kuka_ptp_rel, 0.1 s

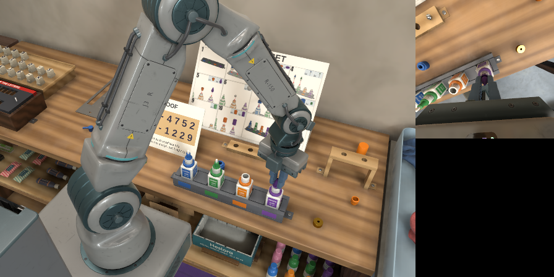R joints 31 23 -12 123 9 35 -31, 370 -274 122, 0 0 -100, -31 -95 0, 13. Torso joints 527. Base. Camera -251 -364 832, 66 31 -68, 42 -91 0

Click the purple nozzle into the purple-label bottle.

PTP_REL {A1 0.15, A2 0.78, A3 0.21, A4 -0.03, A5 0.25, A6 -0.67, A7 -0.17}
GRIP(8.6)
